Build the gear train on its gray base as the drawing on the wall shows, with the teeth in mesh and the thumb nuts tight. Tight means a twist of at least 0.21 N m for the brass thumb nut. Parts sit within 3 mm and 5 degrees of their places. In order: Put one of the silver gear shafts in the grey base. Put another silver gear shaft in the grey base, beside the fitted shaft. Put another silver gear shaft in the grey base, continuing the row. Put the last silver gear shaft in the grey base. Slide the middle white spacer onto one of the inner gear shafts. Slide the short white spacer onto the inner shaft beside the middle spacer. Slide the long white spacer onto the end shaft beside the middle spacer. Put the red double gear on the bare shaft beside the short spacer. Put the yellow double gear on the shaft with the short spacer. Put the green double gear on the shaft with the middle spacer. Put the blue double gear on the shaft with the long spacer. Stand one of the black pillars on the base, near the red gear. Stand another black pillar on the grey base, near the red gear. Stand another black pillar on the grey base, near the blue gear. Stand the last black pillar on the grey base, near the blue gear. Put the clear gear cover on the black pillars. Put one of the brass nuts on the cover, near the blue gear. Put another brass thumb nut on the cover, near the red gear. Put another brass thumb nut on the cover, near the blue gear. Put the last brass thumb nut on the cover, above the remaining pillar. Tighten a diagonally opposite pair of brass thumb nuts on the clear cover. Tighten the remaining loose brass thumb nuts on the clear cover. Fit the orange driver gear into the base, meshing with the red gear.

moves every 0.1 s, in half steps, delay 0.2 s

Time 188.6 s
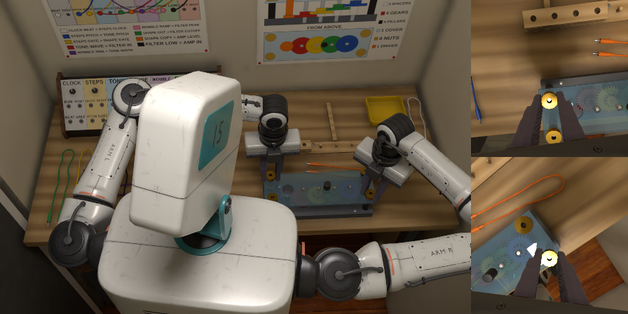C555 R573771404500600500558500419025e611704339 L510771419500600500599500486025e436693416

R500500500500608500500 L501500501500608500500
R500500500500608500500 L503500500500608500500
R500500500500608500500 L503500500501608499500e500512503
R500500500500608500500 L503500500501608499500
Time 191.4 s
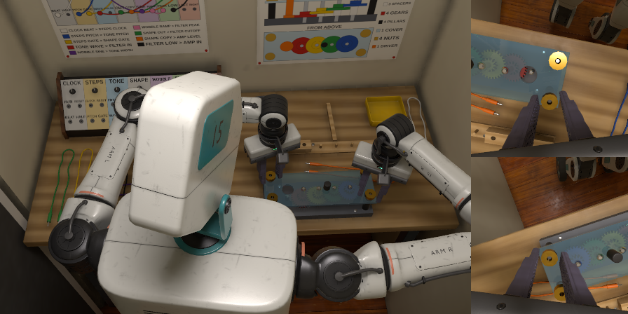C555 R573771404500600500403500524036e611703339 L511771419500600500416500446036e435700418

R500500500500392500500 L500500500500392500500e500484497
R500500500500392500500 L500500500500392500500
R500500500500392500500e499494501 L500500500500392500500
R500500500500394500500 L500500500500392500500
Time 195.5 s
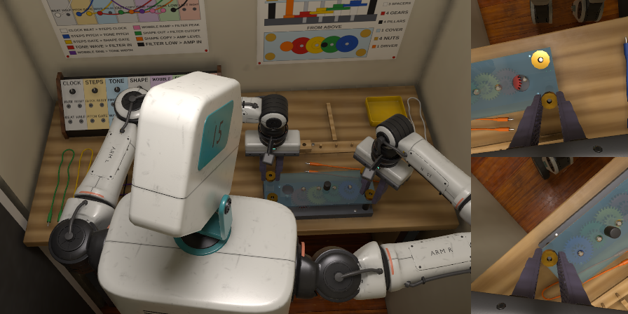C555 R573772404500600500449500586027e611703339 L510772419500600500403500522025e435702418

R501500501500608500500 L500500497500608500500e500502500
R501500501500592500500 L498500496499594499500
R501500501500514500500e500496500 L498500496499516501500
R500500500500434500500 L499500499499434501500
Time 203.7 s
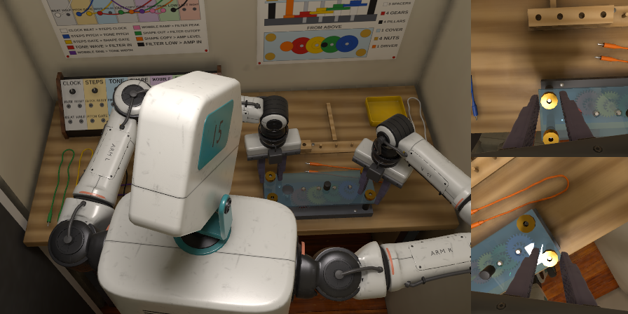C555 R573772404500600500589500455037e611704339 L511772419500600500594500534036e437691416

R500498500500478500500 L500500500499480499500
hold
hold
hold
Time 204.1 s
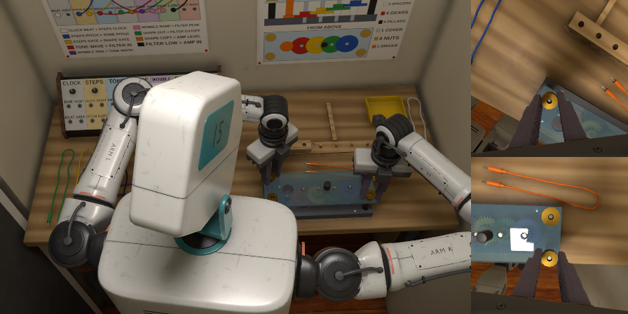C555 R573772404500600500600500492027e611703339 L511772419500600500575500566026e437690415

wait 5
R500498500500548500500 L500500500500546500500
R500498500500594500500 L500500500500592500500
R500498500500606500500 L500500500500606500500e496514504
R500498500500606500500 L500500500501608499500
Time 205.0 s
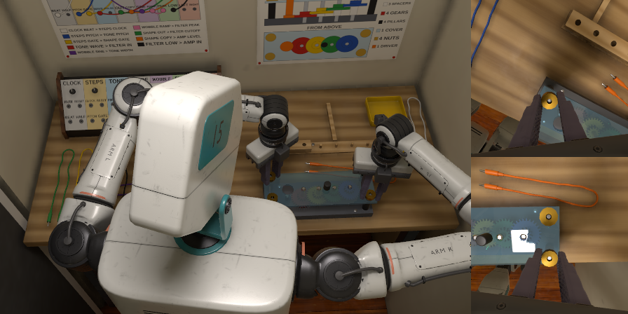C555 R573772404500600499594500467027e611704339 L511772419500600500589500546026e437692416

R500498500500608500500 L500500500501608499500
R500498500500608500500e499494499 L500500500500608500500e497510503
R500498500500608500500 L501500501500608500500
R500498500500608500500 L503500500500608500500
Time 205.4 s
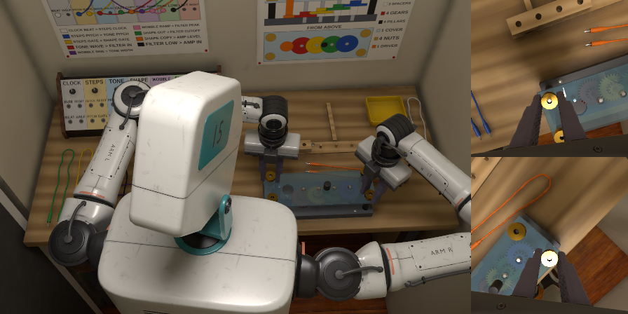C555 R573772404500600500540500408027e611703339 L510772419500600500594500465026e436695417

R500498500500608500500 L503500500500608500500e499508501
R500498500500606500500 L503500500501608499500
R500498500500606500500 L503500500500608497500
R500498500500608500500e499496501 L503500500499606499500
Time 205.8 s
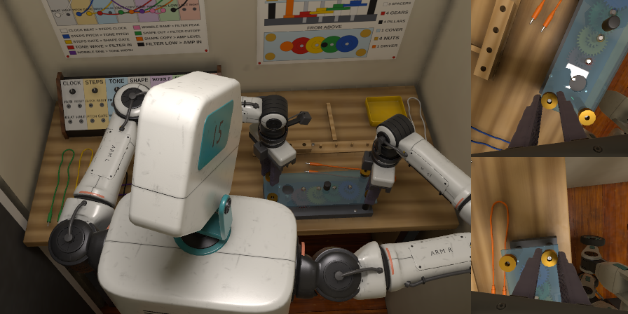C555 R573772404500600500459500409027e611704339 L510772419500600500537500407026e435697418

R500498500500608500500 L503500497500606500500
R500498500500608500500 L503500497500608500500e500504500
R500498500500608500500 L503500497499608499500
R500498500500608500500 L503500497499608499500
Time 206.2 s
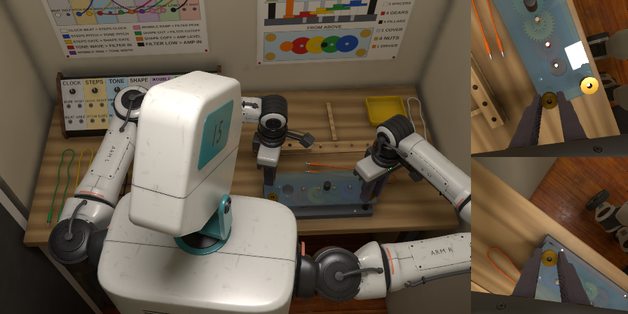C555 R573772404500600500405500469027e611703338 L510772419500600500457500410026e435700418

R500498500500608500500e499494501 L503500497499608499500
R500498500500608500500 L503500497499608499500
R500498500500608500500 L501500496500608500500e500504500
R500498500500608500500 L501500496500608500500
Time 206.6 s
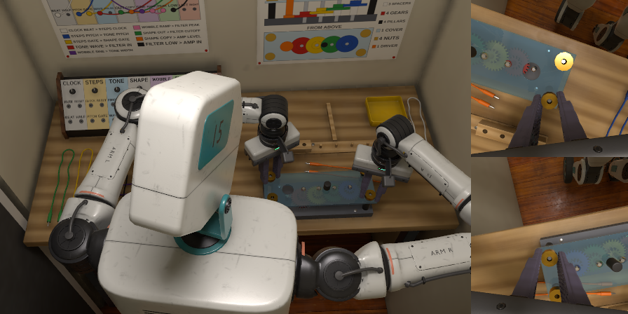C555 R573772404500600500413500549027e611703338 L510772419500600500404500471026e435703418

R500498500500608500500 L501500496499608499500
R500498500500606500510e500494500 L501500496499608499510e500502500
R500498500500606500500 L500500497500608500500
R500498500500592500500 L500500497500594500500
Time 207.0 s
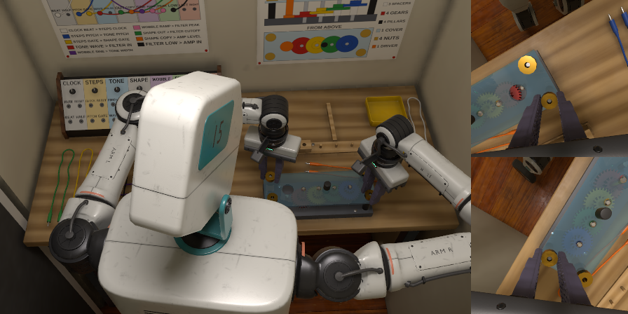C555 R573772404500600500478500598027e611703338 L511772419500600500414500551026e436703418

R500498500500516500500 L500500497497516500500
R500498500500434500500 L499500499500434500500e500496500
R500500500500400500500 L500500500500398500500
R500500500500392500500 L500498500500392500500e501488499
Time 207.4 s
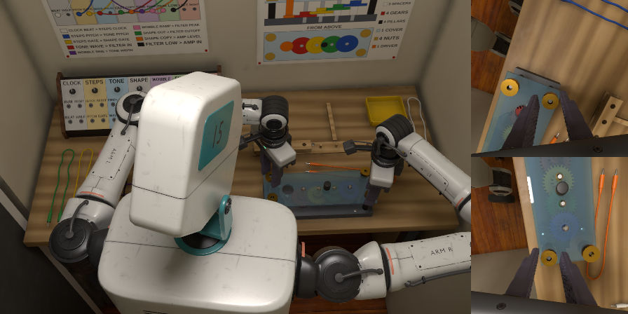C555 R573772404500600500511500599037e611703339 L511772419500600500436500577036e436704418

R501502499500392500500 L500500500500392500500
R501500499500392500500e500496497 L500500500500392500500
R500500500500392500500 L500500500500392500500
R497500500500392500500 L499500501500392500500
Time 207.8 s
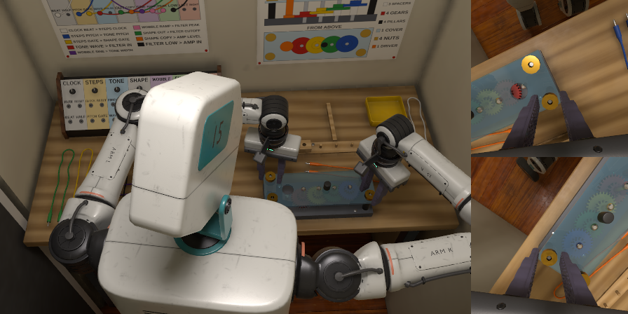C555 R574772404500600500435500576037e611703338 L511772418500600500400500505036e435702418

R499500499500394500500 L500500500500394500500e499490499
R500500500500394500500 L500500500500394500500
R500500500500392500500 L500500500500392500500
R500500500500392500500e500496500 L500500500500392500500e501490499
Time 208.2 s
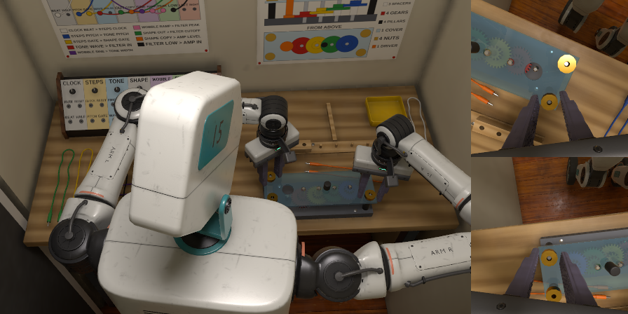C555 R573772404500600500400500503037e611703338 L511772419500600500429500430036e435701418

R500500500500392500500 L500500500499392499500
R500500500500392500500 L500498500499392499500e501488499
R500500500500394500500 L500500500499392501500
R500498500500394500500 L500500500499394501500e504484496
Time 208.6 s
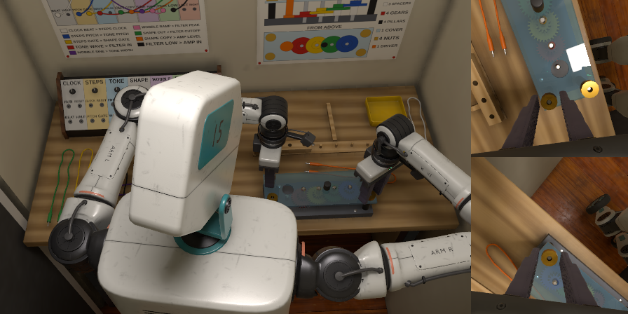C555 R573772404500600500431500428037e611703339 L511772419501600500504500400036e435699418

R501500499500392500500 L500500500500394500500
R500500500500392500500 L500500500500392500500
R500500500500392500500e499494501 L500500500500392500500e503488497
R500500500500392500463 L500500500500392500464
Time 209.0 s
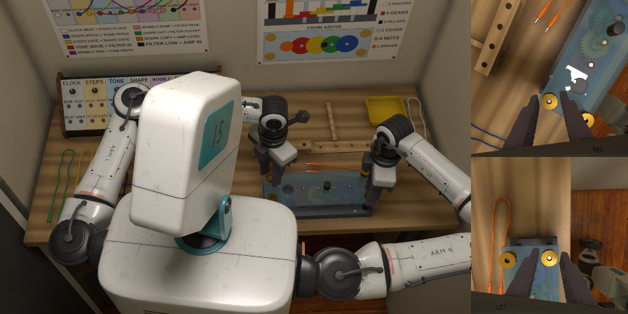C555 R573772404500600500507500400037e611704339 L511772419500600501576500436036e436696417

R500500500500394500500 L500500500500394500500e501484496
R500502500499402499500 L500500500499402499500
R500500500499438499500 L500498500500438500500
L500498500500478500500
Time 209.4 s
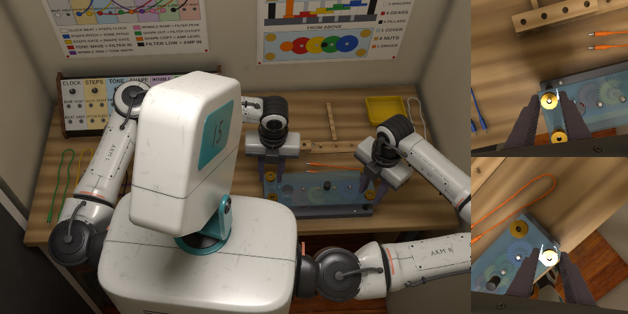C555 R573772404500600500577500437027e611703339 L510772419500600500599500512025e436693416

R500500500500498500500
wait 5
R500502500
hold
hold
R500502500500546500500 L500498500500546500500
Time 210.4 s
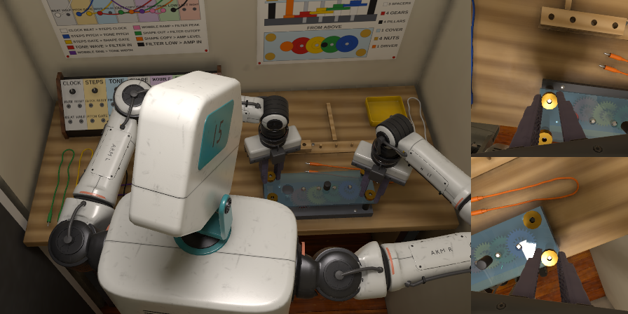C555 R573772404500600500587500452027e611703339 L510772419499600500595500530025e437692416

R500502500500592500500 L500498500500590500500e494508503
R500502500500606500500 L500498500499604499500
R500502500500604500500 L500498500499600499500
R500502500500578500500 L501498499500576500500
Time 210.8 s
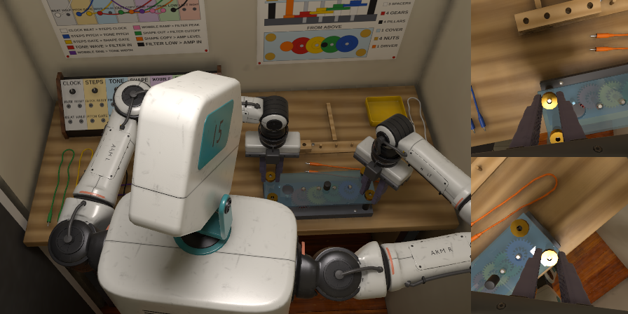C555 R573772404500600500549500413027e611704339 L510772419500600500597500476025e436695417

R500502500500550500500e500494500 L501498499500548500500e501498499
R500502500500538500500 L501498499500536500500
R500502500500536500500 L501498499500534500500
R500502500500534500500 L501498499500534500500
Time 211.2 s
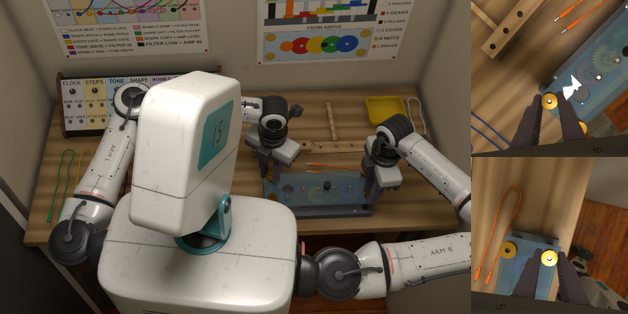C555 R573772404500600500504500400027e611703339 L510772419500600500577500436025e436696417

R500502500500534500500 L501498499500536500500
R500502500500536500500 L501498499500536500500
R500502500500536500500 L501498499500534500500
R500502500500536500500 L501498499499534499500
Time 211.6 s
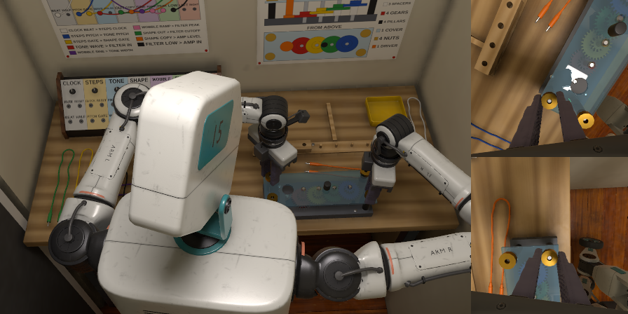C555 R573772404500600500477500403027e611703339 L510772419500600500557500418025e436697418

R500502500500536500500 L501498499499534499500
R500502500500534500500 L501498499500534500500
R500502500500540500500 L501498499500540500500e500500500
R500502500500566500500 L501498499499564499500
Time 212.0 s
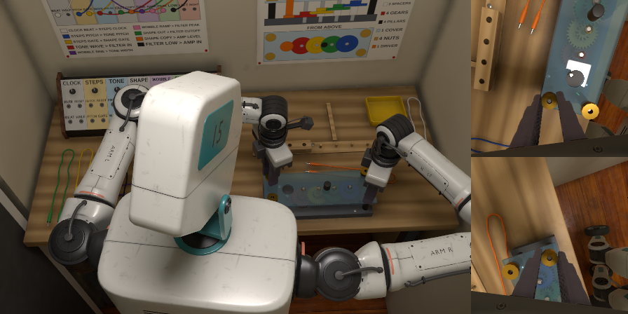C555 R573772404500600500451500413027e611704339 L510772419500600500533500406025e435699418

R500502500500588500500 L501498499499586499500e499506501
R500500500500480500500 L500500500500480500500
L500500500500440500500
hold
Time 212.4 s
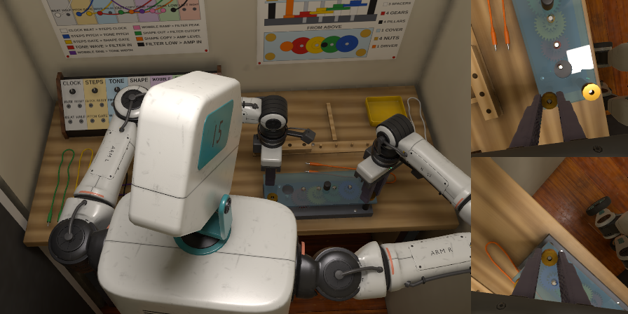C555 R573772404500600500431500427027e611704339 L510772419500600500510500400025e435699418

hold
hold
R500500500500542500500
R500500500500582500500
R500500500500594500500
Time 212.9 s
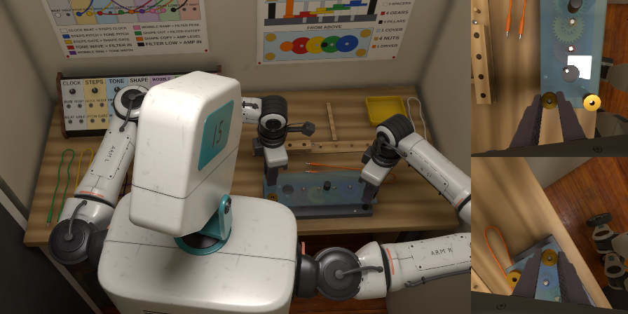C555 R573772404500600500435500424027e611704339 L510772419500600500519500402025e435699418

R500500500500594500500e499496501
R500500500500594500500
R500500500500594500500
R500500500500594500500
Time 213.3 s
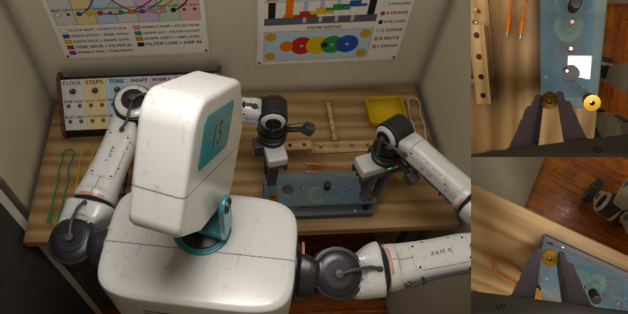C555 R573772404500600500401500486027e611704339 L510772419500600500519500402025e435699418

R500500500500596500500e499494501
R500500500500596500500
R500500500500590500500
R500500500500568500500
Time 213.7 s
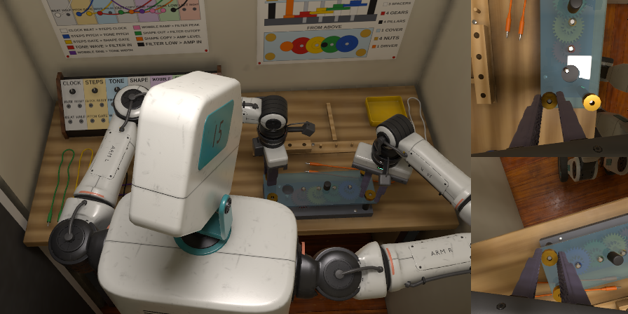C555 R574772404500600500417500556027e611703339 L510772419500600500519500402025e435699418

R500500500500546500500
R500500500500536500500
R500500500500532500500
R500500500500530500500
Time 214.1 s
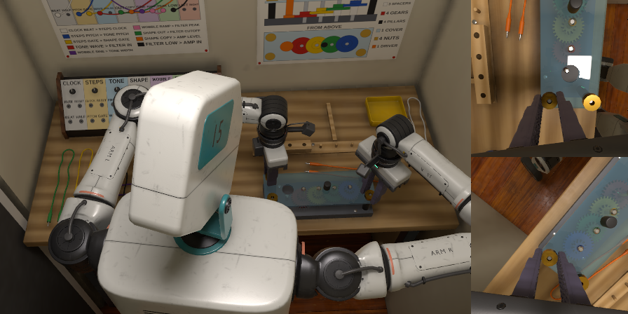C555 R573772404500600500452500587026e611704339 L510772419500600500519500402025e435699418

R500500500500534500500
R500500500500560500500
R500500500500486500500
R500500500500456500500
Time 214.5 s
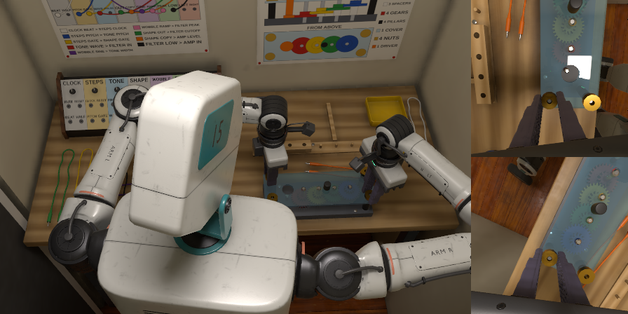C555 R573772404500600500477500597025e611704339 L510772419500600500519500402025e435699418

hold
hold
hold
L500500500500538500500
L500500500500578500500
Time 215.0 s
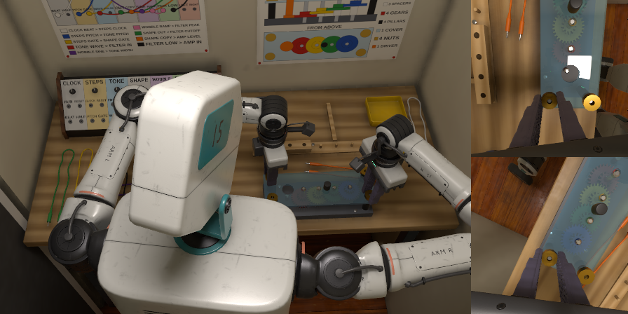C555 R573772404500600500466500594025e611704339 L510772419500600500519500402025e435699418

L500500500500590500500
L500500500500584500500e500502500
L500500500500552500500
hold
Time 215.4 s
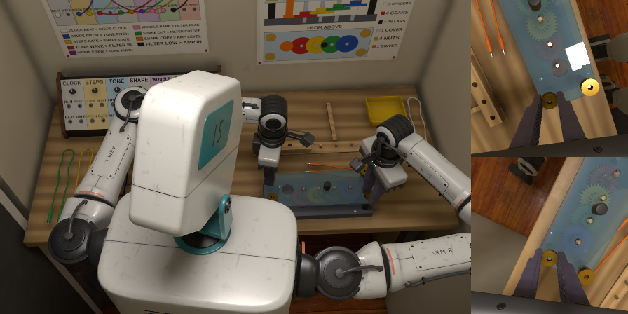C555 R573772404500600500466500594025e611704339 L510772419500600500464500407025e435701418

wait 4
L500502500
hold
hold
L500502500500538500500
R500500500 L500502500500578500500
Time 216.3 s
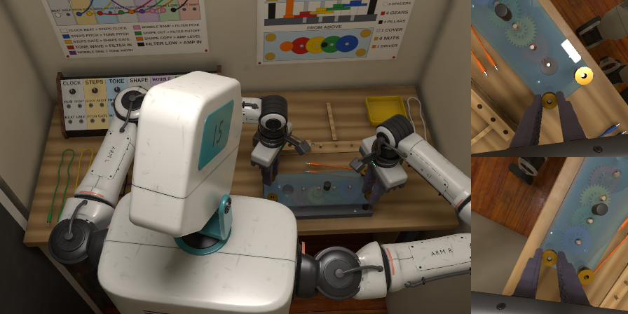C555 R573772404500600500466500594025e611704339 L510772419500600500451500413025e435701418

L500502500500590500500
L500502500500584500500e500502500
L499502499500554500500
hold
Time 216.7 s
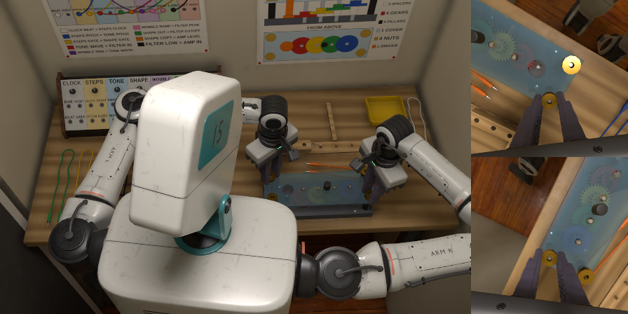C555 R573772404500600500466500594025e611704339 L510772419500600500413500450025e435702418

hold
L500500500500500500500
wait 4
L500500500500538500500
L500500500500576500500
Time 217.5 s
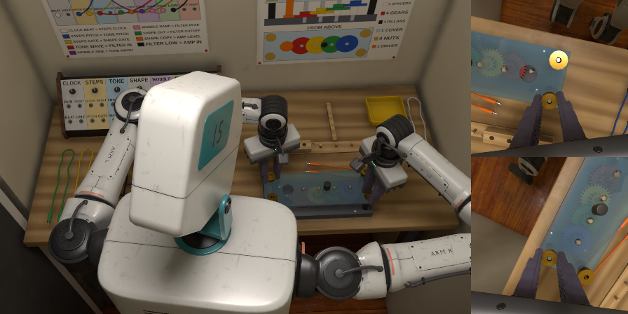C555 R573772404500600500466500594025e611705339 L510772419500600500407500463025e435702418

L500500500500494500500
Le500496500
hold
L500500500500500500500
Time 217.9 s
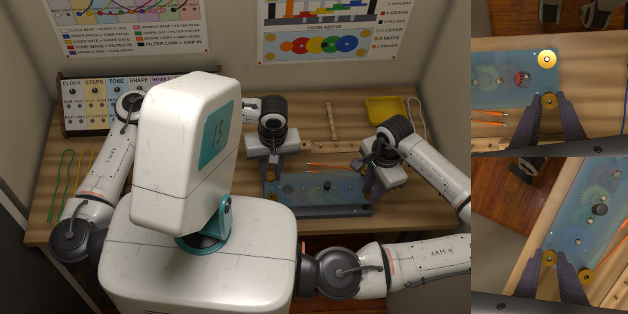C555 R573772404500600500466500594025e611704339 L510772419500600500404500471025e435703418

hold
R500500500500502500500
R500500500500532500500
R500500500500570500500
R500500500500492500500
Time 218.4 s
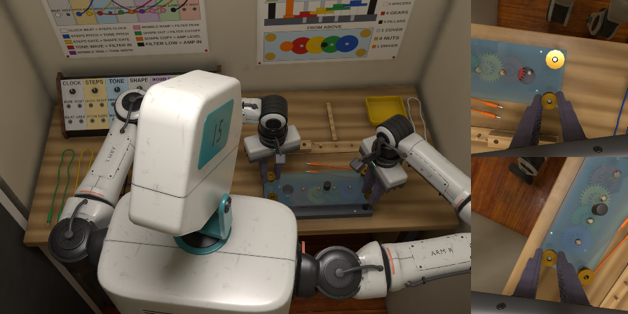C555 R573772404500600500469500595025e611704339 L510772419500600500405500470025e435703418

hold
hold
hold
hold
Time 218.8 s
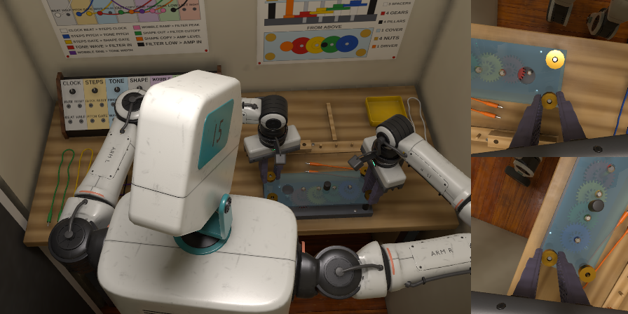C555 R573772404500600500472500596025e611705339 L510772419500600500405500470025e435703418

R500500500500498500511 L500500500500500500511
R500498500 L500498500
R500484500 L500484500
R499468501500498500509 L500466497500500500507
R499462510 L500460492
R501462520 L501464479
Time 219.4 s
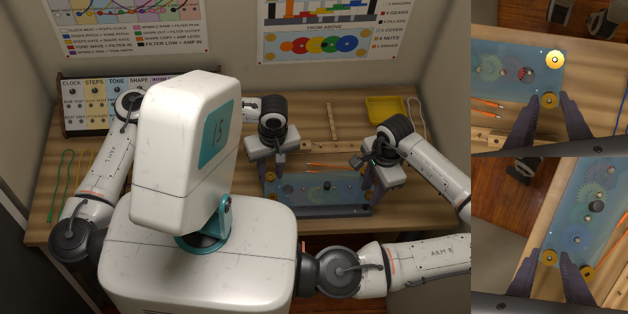C555 R573770404500600500471500596040e611704339 L510770419500600500405500470040e435701418

R498472540 L501474458
R496486557e485474554 L502484442
R496500560 L502496439
R499510551 L503510448
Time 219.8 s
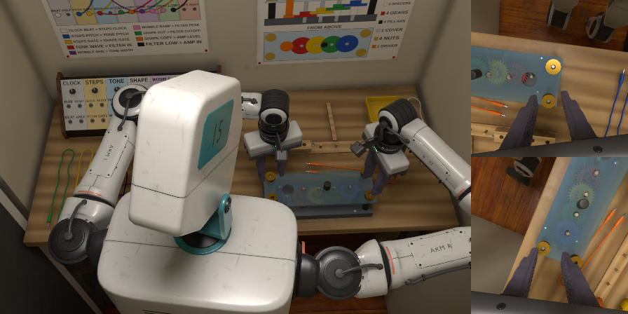C555 R573763410500600500471500596040e609700347 L511763412500600500405500470040e436698418

R500526535 L503526465e507504498
R501536520 L501538482
R499534507 L500534492
R499524501 L500526497
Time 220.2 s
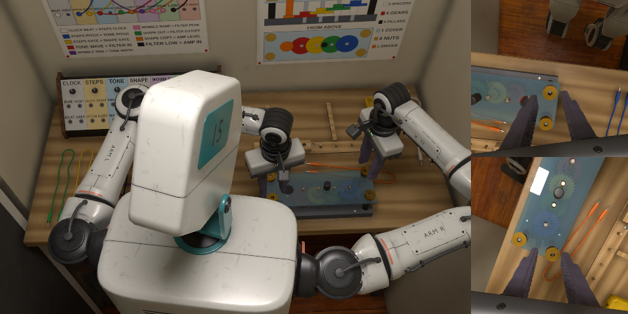C555 R573767420500600499471501596040e607699354 L511766402500600501405500470040e437699417

R500512500 L500512500
R501504499
hold
hold
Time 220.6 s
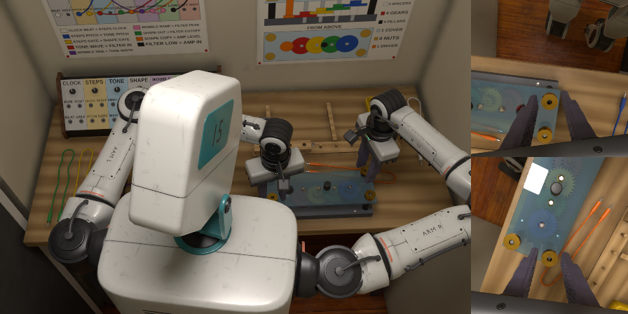C555 R573771421500600500471500596040e607700354 L511771402500600500405500470040e438701418

R500500503500456500496 L499500501500468500496
R500500503500410500500 L499500504500434500500
R501500501500396500500e499496501 L500500503500424500500
R503500500500396500500 L500500500500424500500
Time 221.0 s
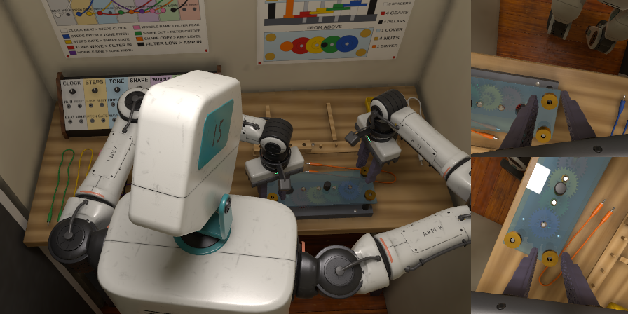C555 R573771421500600500449500586040e607701354 L511771402500600500411500454040e437700418

R500498500500396500500 L500500500500424500500e499488499
R500500500500398500500 L500500500500424500500
R500500500500398500500 L500500500500424500500
R500500500500396500500 L500500500500424500500
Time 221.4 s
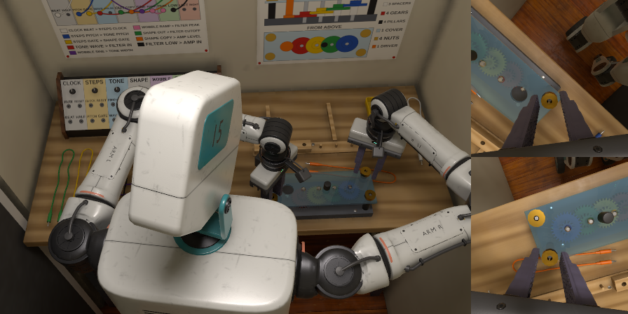C555 R573771421500600500403500523036e607701354 L511771402500600500452500412036e437698417

R500500500500396500500e500498500 L500500500500422500500e503488497
R500500500500396500500 L500500500499422499500
R500500500500396500500 L500500500499424499500
R500502500500396500500 L500500500499424501500e503488497
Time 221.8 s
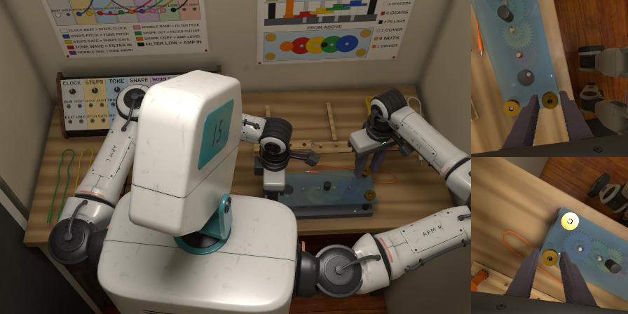C555 R573771421500600500416500446036e607701354 L511771402500600500510500400036e437697417

R500500500500396500500 L500500500499424501500
R500500500500396500464 L500500500500424500464
R500500500500396500500e499498501 L500500500500424500500
R500500500500412500500 L500500500500436500500
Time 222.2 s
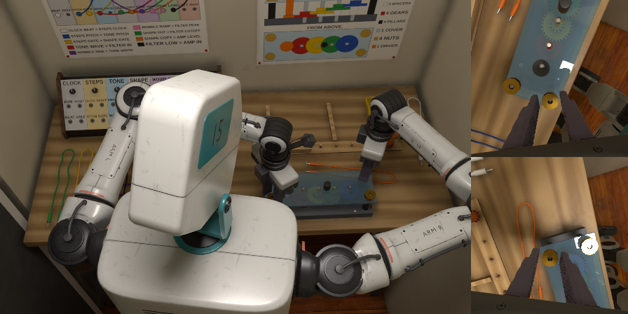C555 R573771421500600500480500402036e607702354 L511771402500600500564500423036e438694417

R500500500500484500500 L499500501500500500500e499492499
R500500500500562500500 L499500501500568500500
R500500500500596500500 L499500501500596500500
R499500501500602500500 L499500501500602500500
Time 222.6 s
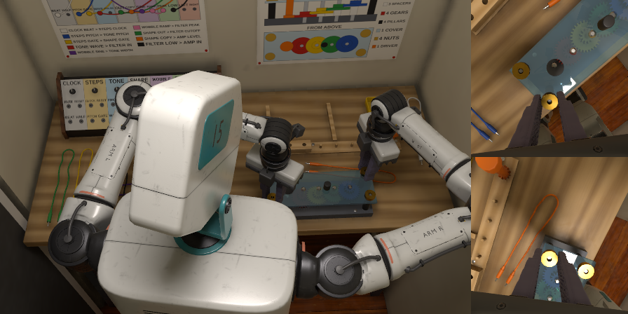C555 R573771421500600500513500401027e607702354 L511771402500600500577500436027e438694416

R499500501500602500500e499494501 L499500501500602500500
R499500501500600500500 L499500501500600500500
R499500501500600500500 L499500501500600500500e499506501
R499500501500602500500 L499500501500602500500
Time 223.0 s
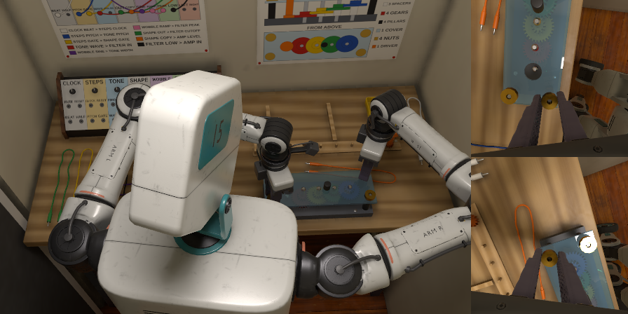C555 R573771421500600500440500420027e607701354 L511771402500600500509500400027e438698417

R500500503500602500500 L499500501500602500500
R500500503500600500500 L499500501500600500500
R500500503501600501500e500494497 L499500501500600500500e499504501
R500500503501602501500 L499500501500602500500
